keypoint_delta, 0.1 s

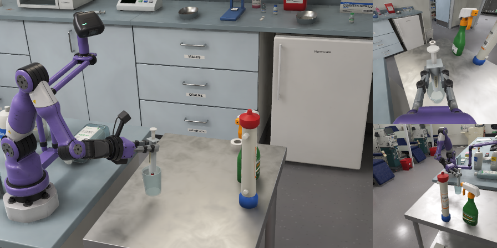R -130 692 1264, 74 31 60, 63 0 -77, 19. Camera 846, -2 44 90, 100 4 0

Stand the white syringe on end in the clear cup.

R499527500506502492494502507
